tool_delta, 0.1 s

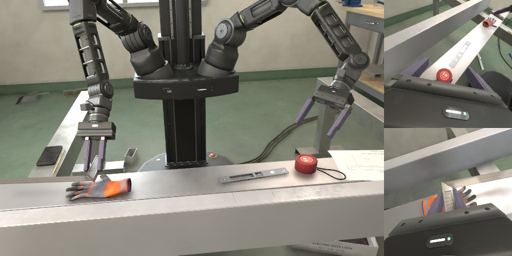R -321 545 861, -2 70 -71, -100 -1 1, 30. L 385 475 963, -59 68 -44, -60 0 80, 110. Camera 1253, -1 44 90, 100 3 0

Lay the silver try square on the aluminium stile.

R503553504504500495470 L500500500
